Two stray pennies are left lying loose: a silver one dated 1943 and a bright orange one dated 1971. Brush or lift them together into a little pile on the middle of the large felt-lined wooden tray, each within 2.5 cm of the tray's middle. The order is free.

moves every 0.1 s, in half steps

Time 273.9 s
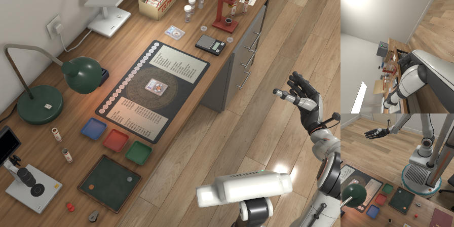C557 R609781463428486568561533572136t521485675i530648677m506649678r482650673l460647646e602706336

R500498498
Rt510505502i500505498m500501500
Rt552537501i502521490m500513498r500506498l500501499
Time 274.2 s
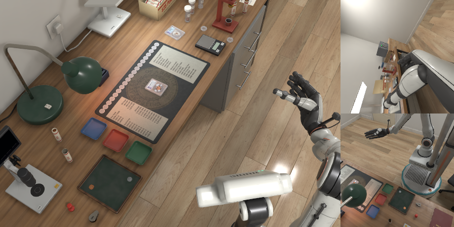C557 R609781463428487568561533572136t523485676i530649677m506649678r482650673l460647646e602706336

Rt582580481i505540476m500532493r498517494l496506496
Rt570615452i507548466m500549483r495541479l491514490
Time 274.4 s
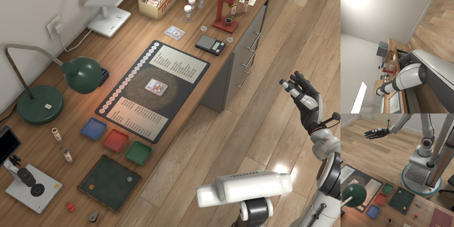C557 R609781463428487568561533572124t575520675i532666669m506664676r482657670l460646646e602706336

Rt514622434i506534473m501551472r494541477l485526478
Rt475587448m501534475r495534475l487524479
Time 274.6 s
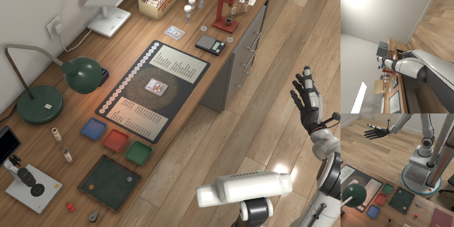C557 R609781463428487568561534572088t612582645i535690652m505693666r479681660l455653642e602706336

Rt472541476i501506493m501513488r498513489l492514486
Rt488509496i499503497m500499501
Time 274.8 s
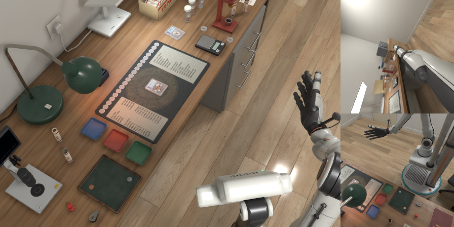C557 R609781463428487568561534572041t586644607i537696647m506715648r475702643l445670627e602706336

Rt497488510i490472521m499467523r500483513l499499500
Rt490468518i487422536m499393524r503429529l503467519
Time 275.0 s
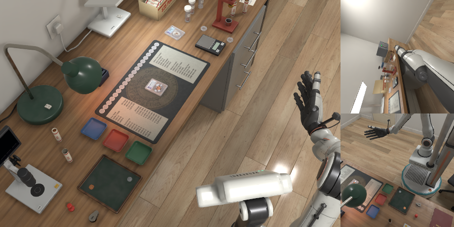C557 R609781463428487568561533572035t584642611i534692651m506706657r476698647l445669628e602706336

Rt475450516i490386528m502359473r508373497l515410511
Rt458440500i496412508m503391433r510380442l522392469
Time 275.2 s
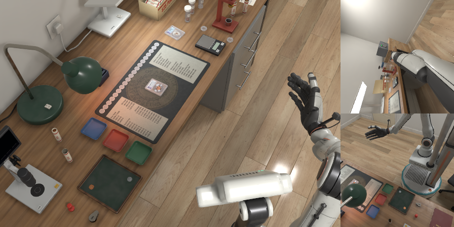C557 R609781463428487568561533572000t572615625i523617683m505605670r479624670l451628648e602706336

Rt461451491i500458496m504456436r507432429l517426442
Rt475470490i500491498r503484456l510476448
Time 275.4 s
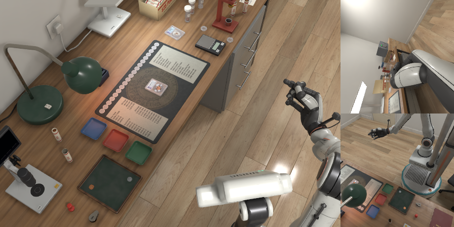C557 R609781463428487568561533572000t545578621i524571678m508562613r486558610l465556608e602705336

Rt486485496i500497499m500500493r500498488l504499478
Rt494498495r500501493l501501492
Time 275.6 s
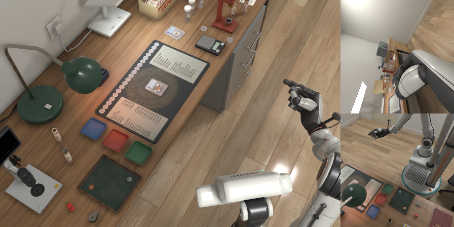C557 R609781463428487568561533572000t534565617i524572678m509562606r486556599l468555587e602705336

R492500494504498498500t498498498i500497499
R476500487508494494500t498499497i500499500r500501496
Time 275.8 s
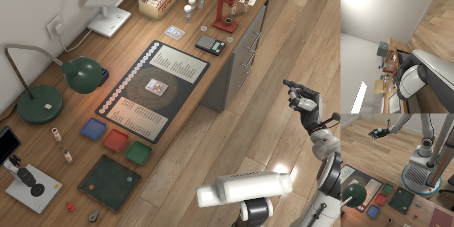C557 R608781463427487567561532572000t532564616i524569677m508562606r486557595l468555585e602706336

R457504477514488490500i500499500
R439504470518482483500
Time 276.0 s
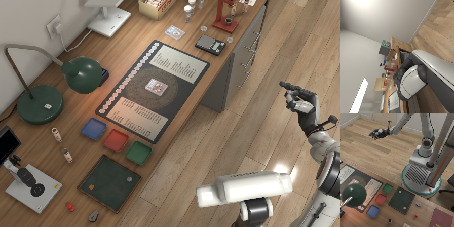C557 R604782461424487564559527576000t530563614i524569677m508562606r486557594l468555585e602706337

R429506466521480481500
R423506462523478481500
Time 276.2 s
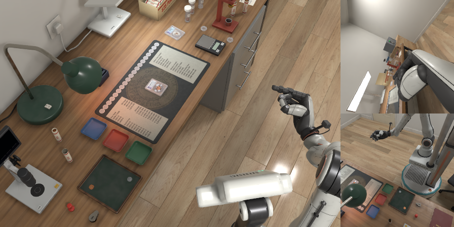C557 R598782458420488559556519580000t530563614i524568677m508562606r486557594l468555584e602706338

R421508460525476479500
R419508462525476479500
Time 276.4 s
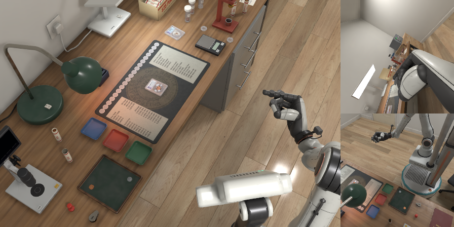C557 R587784452414490550549505587000t530563614i524568677m508562606r486557594l468555584e602707340

R419508462525476479500
R419508462525476479500
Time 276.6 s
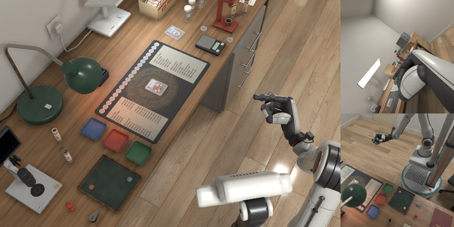C557 R580785449411493544544496590000t530563614i524568677m508562606r486557594l468555584e602708343

R419508462525474481500
R419508462523474481500
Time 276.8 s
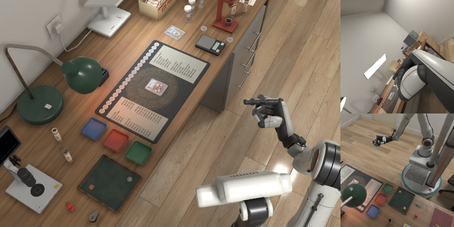C557 R571786445407497536536484592000t530563614i524568677m508562606r486557594l468555584e601709345

R421510460523476479500
R421508460525476479500
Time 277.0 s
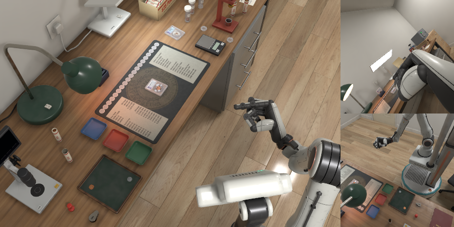C557 R562787441404501527526474593000t530563614i524568677m508562606r486557594l468555584e600710347

R417510460525476479500
R417510462523476479500
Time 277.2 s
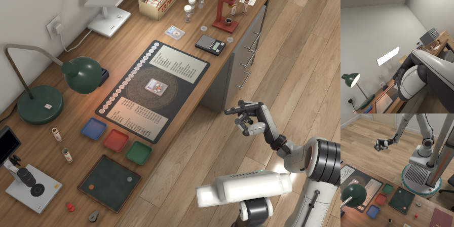C557 R551789435402509518513461591000t530563614i524568677m508562606r486557594l468555584e598710348

R417510462523476479500
R417510462523476479500
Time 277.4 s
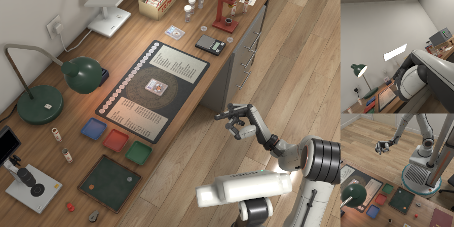C557 R541791430402516511502453588000t530563614i524568677m508562606r486557594l468555584e595710349

R419512460523476479500
R417512460525476479500
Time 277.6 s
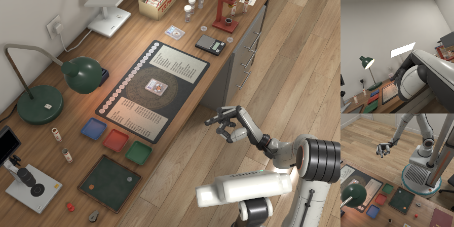C557 R532793426403523504491446583000t530563614i524568677m508562606r486557594l468555584e593710349

R417512462523476479500
R417512460523476479500
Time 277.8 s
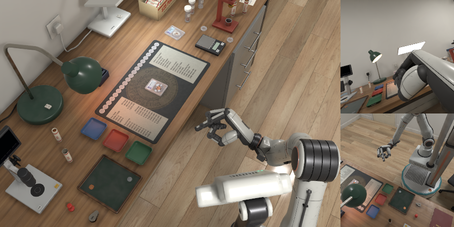C557 R523795422405530498479440577000t530563614i524568677m508562606r486557594l468555584e589710349

R419514460523478479500
R417516460525478479500
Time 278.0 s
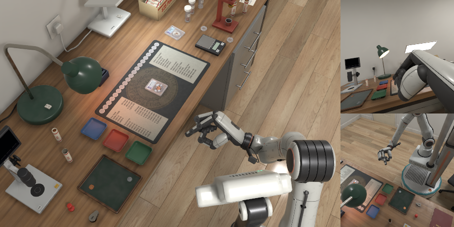C557 R514797417408538493468435569000t530563614i524568677m508562606r486557594l468555584e586710349

R415516461523478479500
R417516460523478479500
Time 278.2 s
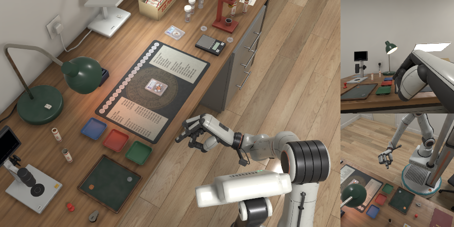C557 R505799413412546489457432560000t530563614i524568677m508562606r486557594l468555584e583709348

R419518458523478479500
R419520458523478479500
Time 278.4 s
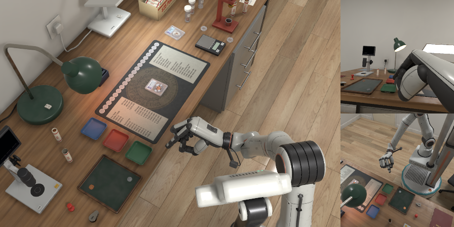C557 R496802408417554486447431550000t530563614i524568677m508562606r486557594l468555584e579709346

R419524460525480479500
R419524462525480479500
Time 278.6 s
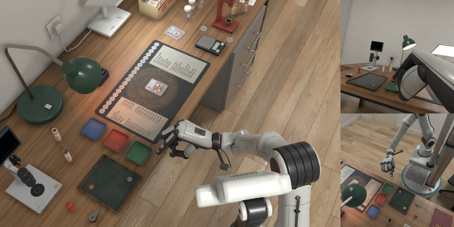C557 R488805404423562485438432539000t530563614i524568677m508562606r486557594l468555584e576709345

R419528460523478479500
R419530460523478479500
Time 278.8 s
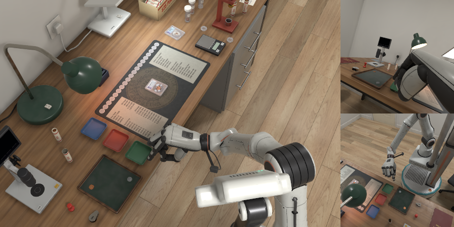C557 R479809400429569484430434527000t530563614i524568677m508562606r486557594l468555584e572709344

R423532462523480479500
R433530466521484481500
